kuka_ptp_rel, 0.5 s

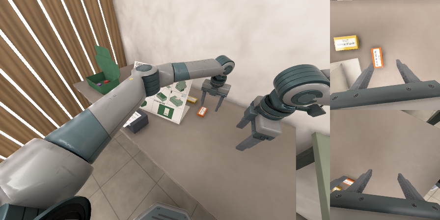R joints 116 50 -103 137 -84 82 5, 459 -220 146, 18 0 -98, -97 17 -18, 90. L joints 92 -4 -87 61 85 -88 46, 700 -129 85, 12 -4 -99, -33 -94 0, 78. Torso joints 594. Base. Head 13 42. Camera 138 16 525, 72 17 -67, 23 -97 0

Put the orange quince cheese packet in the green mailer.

L: PTP_REL {A1 -0.21, A2 -1.20, A3 0.10, A4 -3.18, A5 -0.02, A6 -0.11, A7 -2.24}
